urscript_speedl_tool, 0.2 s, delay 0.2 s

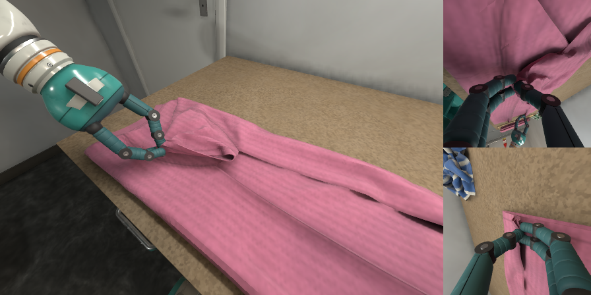R 358 207 6, 39 74 55, -41 67 -61, 0, tips 0 2 142, 12 13 145, -12 10 145. L -116 200 183, 58 81 -1, 47 -32 82, 0, tips 0 3 146, 12 -9 147, -12 -10 147. Base. Head 34 49. Camera 1041, 0 75 66, 100 0 0

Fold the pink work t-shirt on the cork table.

speedl(in_tool([0.000, 0.008, -0.006, -0.08, 0.00, -0.02]), a=5) # right
rq_move(217) # right
set_thumb([0.000, -0.127, 0.027]) # right
set_index([0.000, 0.063, 0.015]) # right
set_middle([0.000, 0.089, 0.018]) # right
speedl(in_tool([0.001, -0.007, -0.004, 0.02, -0.02, -0.03]), a=5) # left
rq_move(221) # left
set_thumb([0.000, 0.134, 0.029]) # left
set_index([0.000, -0.099, 0.019]) # left
set_middle([0.000, -0.097, 0.019]) # left
set_base([0.000, 0.000, 0.00])
set_head([0.00, 0.00])
